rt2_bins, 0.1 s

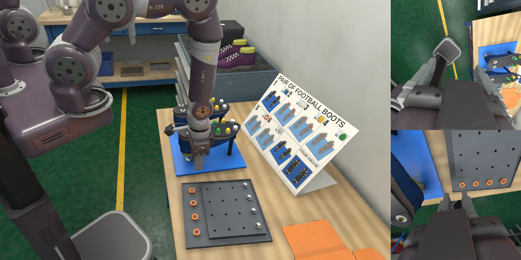R 295 -362 132, 0 0 -100, -57 -82 0, 29. L 371 138 390, 0 0 -100, 57 -82 0, 94. Base. Camera -140 -749 724, 58 53 -62, 69 -72 3

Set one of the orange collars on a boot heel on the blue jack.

0 122 126 113 128 128 128 176 128 128 128 128 128 128 0 128 128 128
